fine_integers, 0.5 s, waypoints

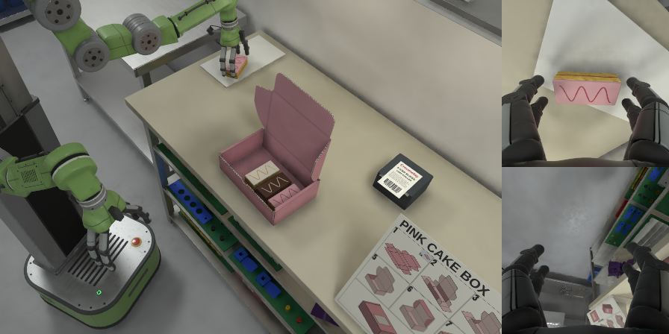R 491 -160 1047, 24 0 -97, 0 100 0, 120, tips 18 -68 147, 18 68 147, -18 68 147, -18 -68 147. L 354 667 924, 14 1 -99, -10 100 -1, 121, tips 19 68 147, 18 -68 147, -18 -68 147, -18 68 146. Base. Camera 951 -471 1958, -25 56 -79, 90 44 2
49133,-15954,104719,31,28956,-1,12026,1841,-6803,14670,1842,6823,14670,-1842,6807,14666,-1842,-6810,14656,35421,66736,92410,-1437,29994,4,12053,1863,6821,14694,1842,-6831,14660,-1842,-6829,14653,-1842,6827,14643,0,0,0

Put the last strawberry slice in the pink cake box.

49096,-16037,104719,34,28954,6,12059,1841,-6809,14668,1842,6788,14672,-1842,6833,14654,-1842,-6826,14653,35466,66642,90751,-1445,29968,104,12037,1862,6811,14699,1842,-6842,14668,-1842,-6824,14659,-1842,6837,14651,1,7,-2
